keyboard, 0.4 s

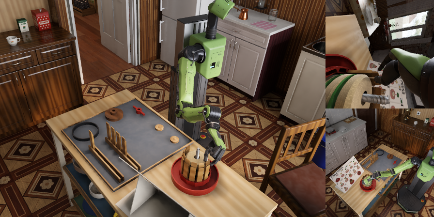R 237 935 887, -48 70 -52, 63 -13 -76, 10, tips 15 29 124, 15 65 126, 6 44 71, -10 41 64. Base. Camera 1093, 2 59 80, 100 -3 0

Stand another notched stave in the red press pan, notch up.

> r23 x1 middle 0 0 2 ring 0 -1 1
